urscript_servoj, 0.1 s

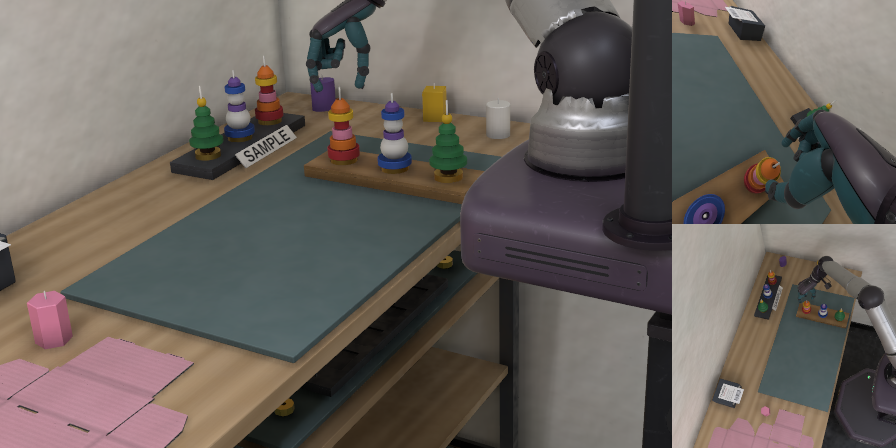R joints 38 56 -6 61 46 70 -92, 580 -291 1004, -10 14 -99, 82 57 0, 32, tips 15 15 124, 15 79 126, 6 44 74, -10 40 66, -21 39 60. Torso joints 747. Base. Camera -330 1080 1504, 51 -75 -41, -84 -54 -7
servoj([0.6654, 0.9690, -0.1043, 1.0638, 0.8107, 1.2273, -1.6013])
rq_move(171)
set_thumb([0.015, 0.015, 0.124])
set_index([0.015, 0.079, 0.126])
set_middle([0.006, 0.044, 0.074])
set_ring([-0.010, 0.040, 0.066])
set_little([-0.021, 0.039, 0.060])
set_torso([0.747])
set_base([0.000, 0.000, 0.0000])

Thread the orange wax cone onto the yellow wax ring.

servoj([0.6668, 0.8381, -0.1082, 1.1537, 0.7918, 1.2644, -1.5785])
rq_move(170)
set_thumb([0.015, 0.014, 0.124])
set_ring([-0.010, 0.040, 0.065])
set_base([0.000, 0.000, 0.0002])
